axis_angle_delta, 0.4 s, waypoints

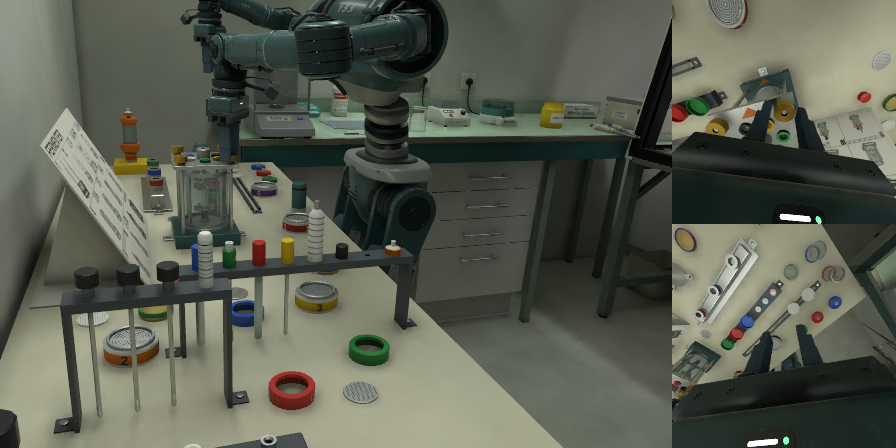R 359 -418 329, 0 0 -100, -53 -85 0, 34. L 392 146 196, 1 0 -100, 49 87 0, 34. Base. Camera 569 1323 449, -32 -89 -32, -95 32 5

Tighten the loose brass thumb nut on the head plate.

right position: 0.0 0.0 0.0
left position: 0.0 0.0 0.0; rotation: -0.01 0.01 1.00 49.5
base: 0.0 0.0 0.0
